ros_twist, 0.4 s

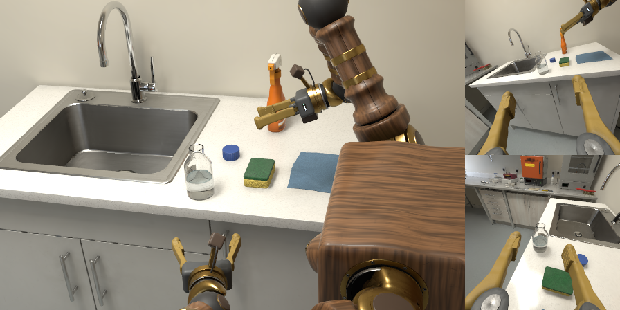R 351 -436 210, 92 21 -32, 14 -97 -21, 74. L 379 -41 138, 31 -95 -11, -95 -31 -2, 100. Camera 35 882 927, 25 -82 -52, -97 -25 -6

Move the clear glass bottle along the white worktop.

right_twist: {linear: {x: 0.163, y: 0.047, z: -0.039}, angular: {x: -0.41, y: 0.50, z: 0.14}}
right_gripper: {position: 0.074}
left_twist: {linear: {x: -0.015, y: -0.235, z: -0.067}, angular: {x: 0.06, y: 0.04, z: -0.02}}
left_gripper: {position: 0.100}
